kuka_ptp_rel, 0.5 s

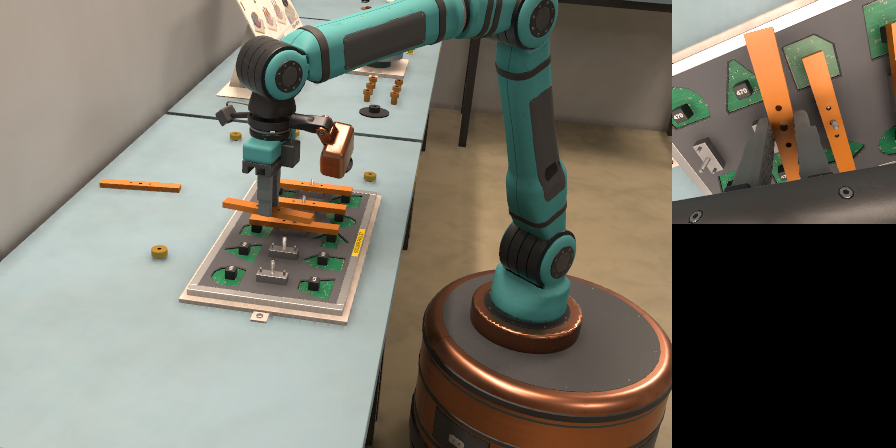R joints -43 15 83 0 82 -124, 618 509 88, 0 -1 -100, -23 -97 1, 19. Camera 462 1683 647, 4 -90 -44, -100 -7 6

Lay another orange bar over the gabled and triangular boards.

PTP_REL {A1 -2.27, A2 0.21, A3 0.63, A4 -0.09, A5 -1.10, A6 -2.28}
GRIP(0.1)
